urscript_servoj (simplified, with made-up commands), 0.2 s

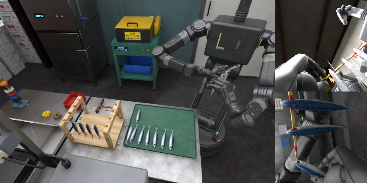R joints 53 40 -72 118 136 -49 62, 223 49 283, -76 56 33, 23 71 -66, 7, tips 18 31 124, 15 63 125, 7 45 63, -10 43 56, -22 41 51. L joints 51 10 -25 56 -34 98 98, 455 23 330, -40 -90 -17, 20 9 -97, 0, tips 16 -39 124, 22 -54 125, 4 -51 125, -13 -48 121, -28 -49 109. Torso joints 380. Base. Camera 1167 105 876, -57 -46 -68, -58 81 -7
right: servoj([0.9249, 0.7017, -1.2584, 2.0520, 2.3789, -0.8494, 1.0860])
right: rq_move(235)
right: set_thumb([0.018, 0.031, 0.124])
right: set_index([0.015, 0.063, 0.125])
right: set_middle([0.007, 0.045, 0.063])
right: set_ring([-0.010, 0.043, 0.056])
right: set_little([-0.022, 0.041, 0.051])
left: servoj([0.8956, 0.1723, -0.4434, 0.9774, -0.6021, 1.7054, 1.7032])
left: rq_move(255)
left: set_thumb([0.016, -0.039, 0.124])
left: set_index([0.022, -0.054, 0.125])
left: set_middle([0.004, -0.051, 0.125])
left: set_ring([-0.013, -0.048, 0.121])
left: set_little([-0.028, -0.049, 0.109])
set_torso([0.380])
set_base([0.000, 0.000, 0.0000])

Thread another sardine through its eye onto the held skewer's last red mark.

right: servoj([0.9303, 0.6985, -1.2570, 2.0504, 2.3791, -0.8477, 1.0943])
right: rq_move(255)
right: set_thumb([0.018, 0.041, 0.122])
right: set_index([0.017, 0.053, 0.122])
right: set_ring([-0.010, 0.042, 0.056])
right: set_little([-0.021, 0.041, 0.051])
left: servoj([0.8947, 0.1727, -0.4433, 0.9786, -0.6016, 1.7041, 1.7048])
left: set_thumb([0.017, -0.060, 0.115])
left: set_index([0.020, -0.043, 0.121])
left: set_middle([0.004, -0.045, 0.122])
left: set_ring([-0.012, -0.044, 0.119])
